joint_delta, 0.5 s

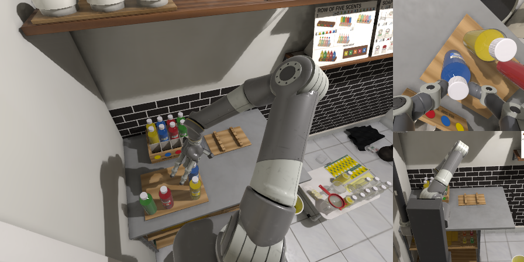R joints 40 52 51 122 -70 47 -90, 486 49 213, -6 8 -100, -62 78 10, 25, tips 0 -26 175, 30 120 161, 0 22 177, -30 119 161. Torso joints 963. Base. Camera 16 139 1029, 63 -15 -76, -23 -97 0

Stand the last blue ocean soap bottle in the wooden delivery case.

R512482520504519515482485t500523491i500485510m500466483r500485510 B500500500
